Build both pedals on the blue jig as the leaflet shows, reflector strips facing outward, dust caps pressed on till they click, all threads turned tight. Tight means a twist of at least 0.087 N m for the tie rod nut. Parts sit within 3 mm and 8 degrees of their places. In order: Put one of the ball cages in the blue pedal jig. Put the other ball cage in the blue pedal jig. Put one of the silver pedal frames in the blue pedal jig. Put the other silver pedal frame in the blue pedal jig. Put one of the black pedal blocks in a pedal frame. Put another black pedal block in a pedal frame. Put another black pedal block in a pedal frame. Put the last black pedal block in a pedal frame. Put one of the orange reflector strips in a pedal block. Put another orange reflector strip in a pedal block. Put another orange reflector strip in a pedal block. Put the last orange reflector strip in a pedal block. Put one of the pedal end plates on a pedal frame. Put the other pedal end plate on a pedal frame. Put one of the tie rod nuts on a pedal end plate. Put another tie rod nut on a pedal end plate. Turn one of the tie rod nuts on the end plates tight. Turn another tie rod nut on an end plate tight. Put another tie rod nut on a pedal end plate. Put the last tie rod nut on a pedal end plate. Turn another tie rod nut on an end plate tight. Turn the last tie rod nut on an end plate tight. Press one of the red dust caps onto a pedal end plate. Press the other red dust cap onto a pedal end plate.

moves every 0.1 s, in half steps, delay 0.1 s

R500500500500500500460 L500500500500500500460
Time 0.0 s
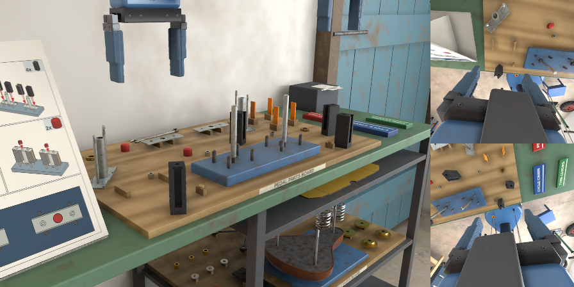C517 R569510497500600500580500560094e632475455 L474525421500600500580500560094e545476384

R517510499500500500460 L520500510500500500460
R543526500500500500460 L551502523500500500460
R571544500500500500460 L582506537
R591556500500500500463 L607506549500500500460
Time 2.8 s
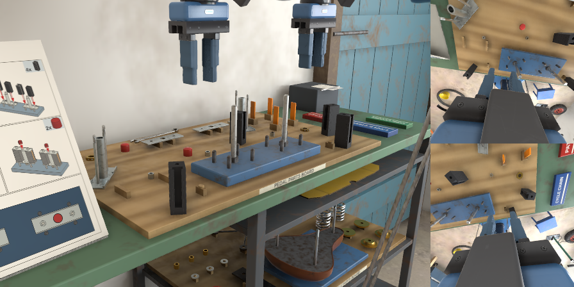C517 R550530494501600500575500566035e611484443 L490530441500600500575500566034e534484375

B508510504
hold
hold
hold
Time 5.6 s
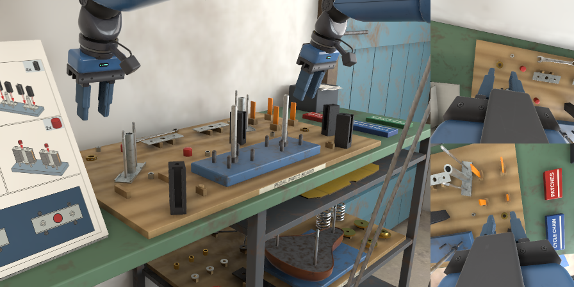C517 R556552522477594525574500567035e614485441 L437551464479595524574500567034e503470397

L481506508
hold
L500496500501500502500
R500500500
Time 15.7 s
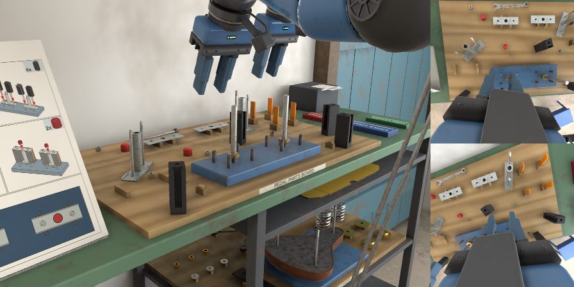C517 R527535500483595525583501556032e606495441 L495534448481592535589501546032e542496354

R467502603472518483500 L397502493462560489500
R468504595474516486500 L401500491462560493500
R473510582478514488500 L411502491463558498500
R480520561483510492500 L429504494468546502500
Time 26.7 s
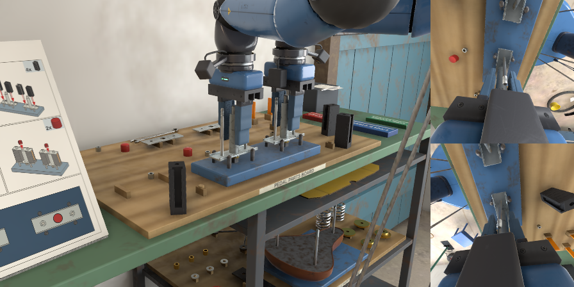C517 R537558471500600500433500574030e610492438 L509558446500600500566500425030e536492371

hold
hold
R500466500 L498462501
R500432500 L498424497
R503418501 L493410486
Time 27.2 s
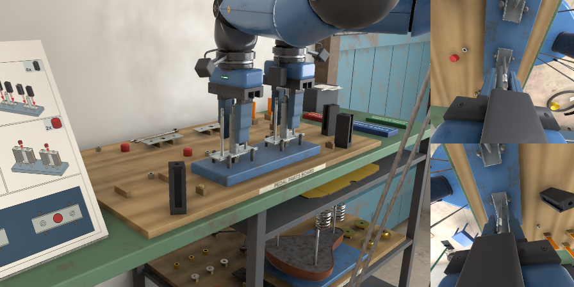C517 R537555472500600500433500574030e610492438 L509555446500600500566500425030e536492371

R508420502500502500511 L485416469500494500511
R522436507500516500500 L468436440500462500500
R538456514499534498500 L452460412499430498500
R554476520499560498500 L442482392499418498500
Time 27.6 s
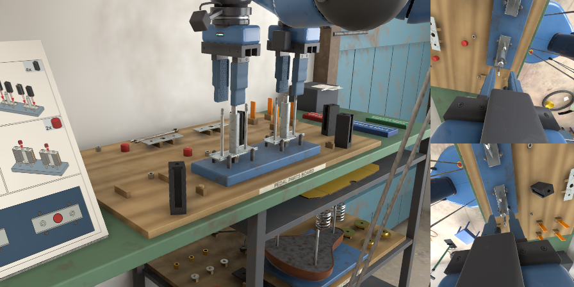C517 R539539473499600500436499577030e611492437 L505538439500600501575501433030e537492366

R564488525499580498500 L439498387498418501500
R573494529499590498500 L441510391498416501500
R578498532502592499500 L447522401497418499500
R577504531502592499500 L460544424497446499500
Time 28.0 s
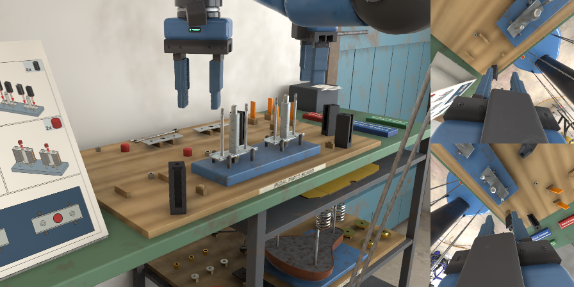C517 R555535479499600499496501600041e620492432 L491537413501600501600499497041e545492355

R572508530499588498500 L472564449498478501500
R560516526499574498500 L485564474
R546528520502554499500 L496554491
R530546514502528499500 L499532498
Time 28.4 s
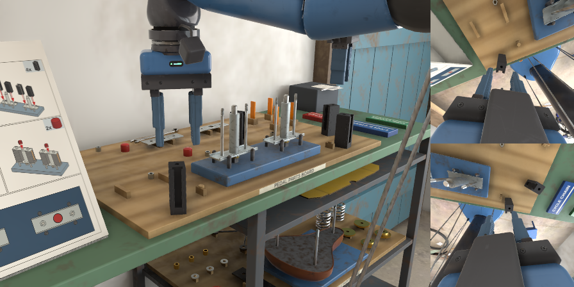C517 R568537484499600499549501587041e624492428 L486548404501600501599499514041e548491354

R516560506
R506558501500502500500
R502544499
R500524500
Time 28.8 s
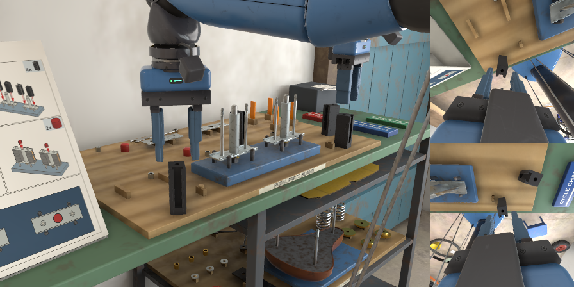C517 R573549486500600500560501580041e626492426 L486552404500600500599500514041e548491354

hold
hold
hold
hold
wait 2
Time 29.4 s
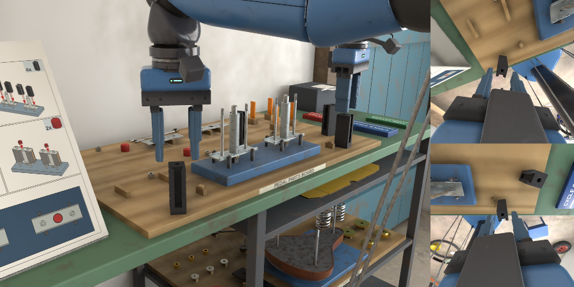C517 R573552486499600500561501580041e626492426 L486552404500600500599500514041e548491354

R500522500 L500522500
R500544500 L500544500
R500554500 L500554500498500501500
R500552500 L501552502
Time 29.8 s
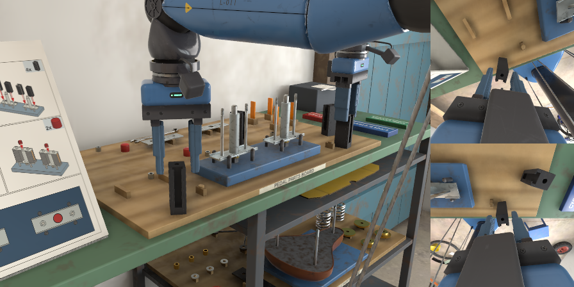C517 R573558486500600500560501580041e625492426 L486558404500600500599500514041e548492354

R500546500502500499500 L501546502
R500534500 L500536500
R502518499 L499520498
hold
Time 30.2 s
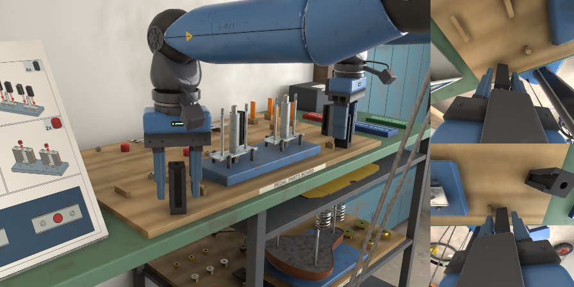C517 R573568486500600500560500580041e624492427 L486568404500600500599500514041e547492355

L500498500
R500500500500500500477 L500498500500500500477
hold
hold
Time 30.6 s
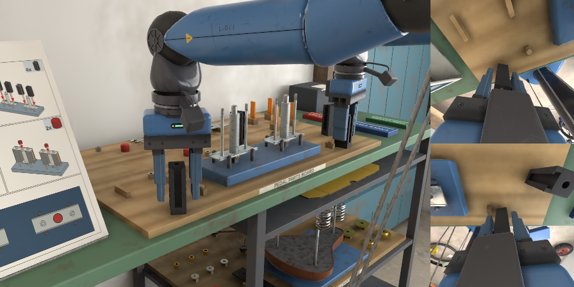C517 R573568486500600500560500580033e624492427 L486568404500600500599500514041e547492355

hold
hold
hold
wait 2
R500466500 L500466500
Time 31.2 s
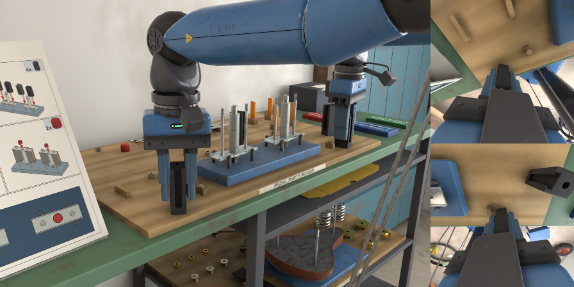C517 R573568486500600500560500580027e624492427 L486568404500600500599500514027e547492355

R500430500 L500430500
R500404500 L502402499
R499390498 L504388502
R488386493 L511390514
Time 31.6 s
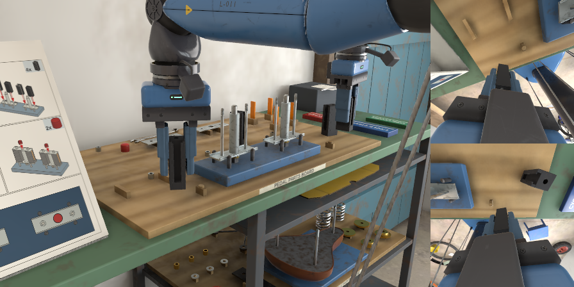C517 R573555486500600501561500580027e626492426 L486554404499600500599501514027e548491354

R475396488499494498500 L519400528499506498500
R465426482499464498500 L533424550499536498500
R460456478497430499500 L548450569499568498500
R453474476498412501500 L557474584499584498500
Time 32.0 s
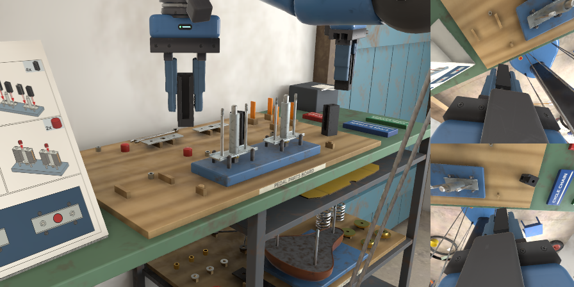C517 R568533483500600501551499586027e624492429 L490533411499600500600501502027e545492355

R446484473498408501500 L563490593502588499500
R444494469500406500500 L561500587502586499500
R444500469500406500500 L554508575499578498500
R452502474498410501500 L539514556501548497500
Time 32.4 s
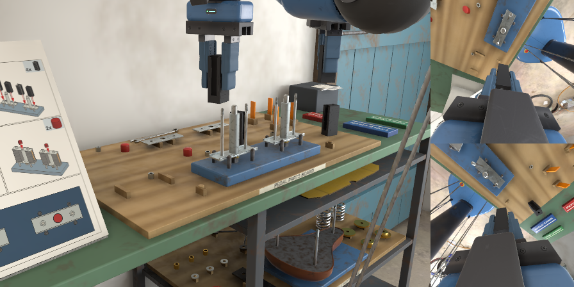C517 R557530477501600500484500599027e620492433 L503530429499600499582500442027e539492361

R460504478498420501500 L525518539502518499500
R465512480500450500500 L513514520
R471518481500482500500 L506504506
R483512489
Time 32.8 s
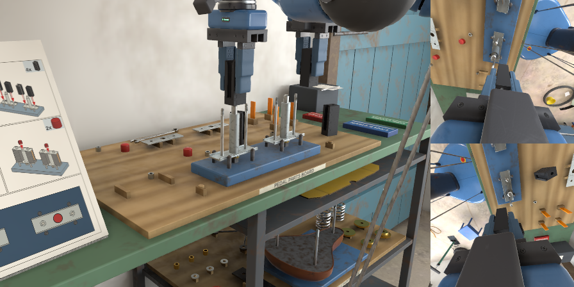C517 R548531472501600500434500575027e615492435 L509533438500600499567500426027e537492366

hold
hold
hold
hold
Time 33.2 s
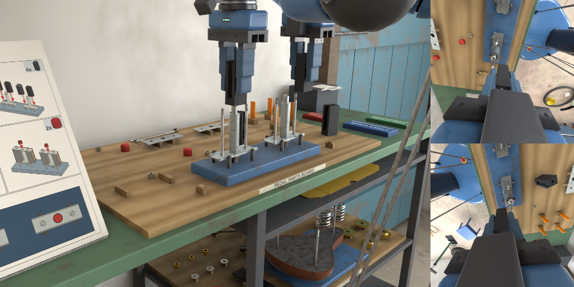C517 R545533471500600500433500574027e615492436 L509533438500600500567500426027e537492366

hold
hold
R494502513 L484502505
R491504527501500502500 L472504511
R491504530 L470504512
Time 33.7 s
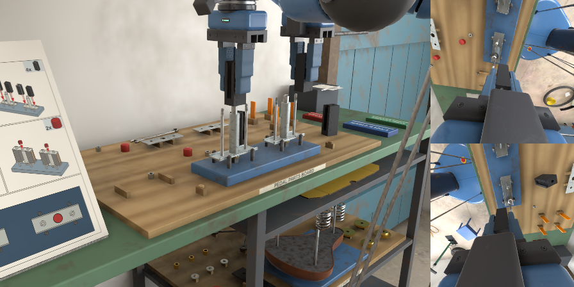C517 R545533472500600500433500574027e614492436 L508533439500600500567500426027e537492366

R493504526 L475504509
R495504515 L484504505
R499504503 L496506501
R501504497 L502506499
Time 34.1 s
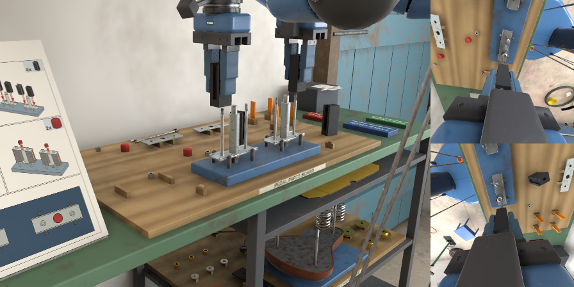C517 R543535478500600500433500574027e611492438 L502535441500600500567500426027e535492370

R501506497 L503506498
R502510499 L502510499
R500512500 L500512500
R500508500
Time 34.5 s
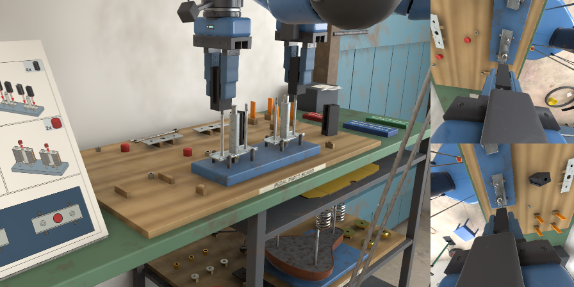C517 R543536477500600500433499574027e612492438 L503536441500600500567500426027e536492369

R500502500 L500502500502500499500
hold
hold
R500520500 L500518500
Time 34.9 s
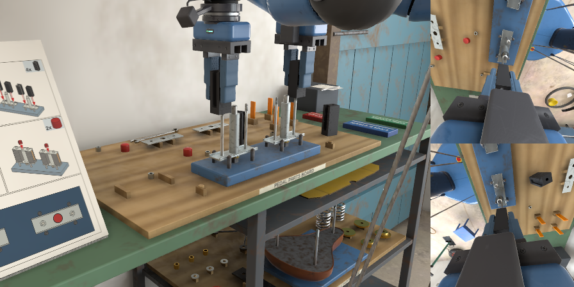C517 R543537477500600500433500574027e612492438 L503538441500600500567500426027e536492369

R500540500 L500540500
R500548500 L500550500
R500550500 L500550500
R500550500 L500548500
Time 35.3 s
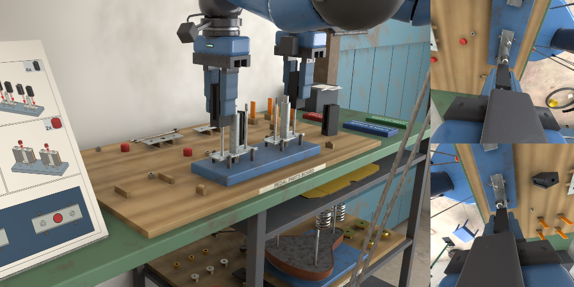C517 R543545477500600500433500574027e612492437 L503545441500600500567500426027e536492368

R500548500 L500546500
R500542500 L500542500
R500534500500500500511 L500534500500500500511
R500518500 L500518500
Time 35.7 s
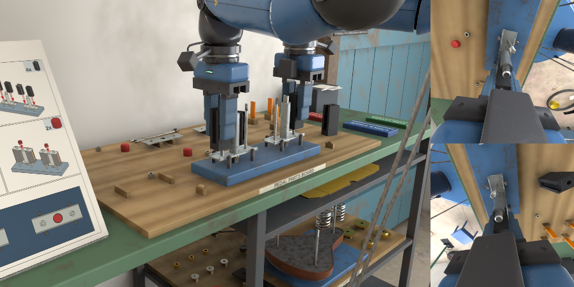C517 R543555477500600500433500574027e612492437 L503555441500600500567500426027e536492368

hold
hold
L502500499
hold
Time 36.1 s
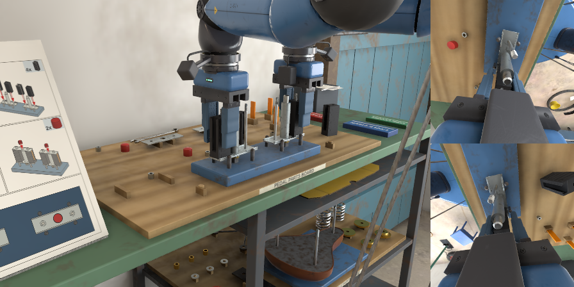C517 R543558477500600500433500574038e612492437 L503558441500600500567500426038e536492368

hold
hold
R500470500 L500462500
R502438503500500500503 L500424500
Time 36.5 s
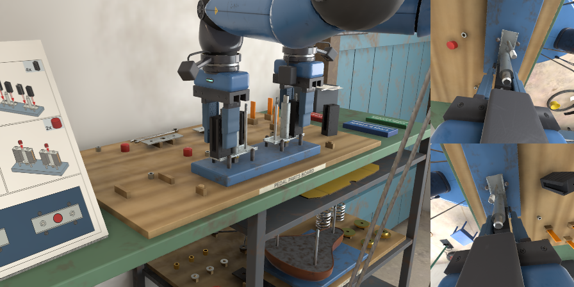C517 R543557477500600500433500574038e612492437 L503557441500600500567500426038e536492368

R513428513 L500414500
R525434527500502500500 L501420502500498500503
R543450548500510500500 L504438517500486500500
R559468569500520500500 L508460538498470501500
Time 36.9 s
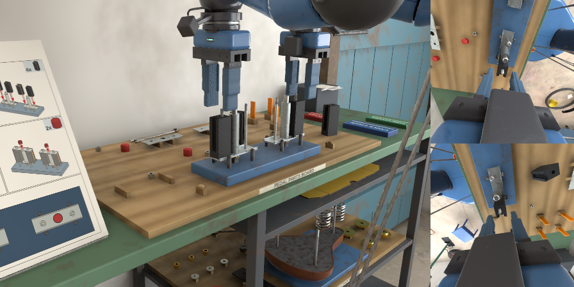C517 R549541483499600501435499576038e614492437 L503538442500600501570501429038e535492370

R568484582500522500500 L512480559497440499500
R573496586499522498500 L516492576499414498500
R571508583499522498500 L520496585500402500500
R564520576502522499500 L520498590500400500500
